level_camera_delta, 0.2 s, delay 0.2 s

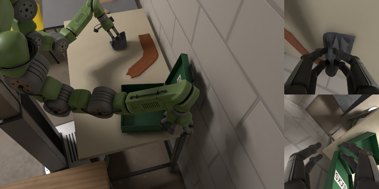R 130 882 425, 0 100 0, -91 0 40, 52, tips 18 -34 146, 18 34 147, -18 34 146, -18 -34 146. L -173 1051 1148, 45 88 -12, -36 31 88, 6, tips 18 7 147, 18 -15 148, -18 -9 148, -18 11 147. Base. Camera 1119, -1 83 56, 100 1 0

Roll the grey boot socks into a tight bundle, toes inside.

R500500500500500500499t500500500i500500500m500500500r500500500 L494524524463486510494t500487494i500521491m500518491r500482492 B500500500
